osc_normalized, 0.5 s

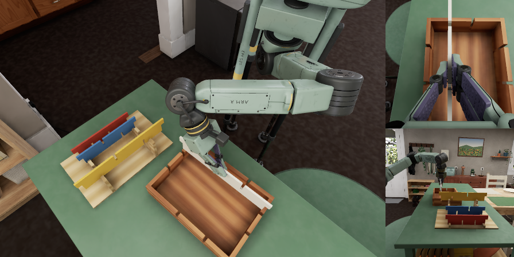R 705 -26 1002, 16 55 -82, 96 -27 0, 5. Camera 986 11 1620, -50 -22 -84, -42 91 1

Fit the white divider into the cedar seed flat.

[0.000, 0.007, -0.117, 0.000, 0.000, 0.000, 1.00]
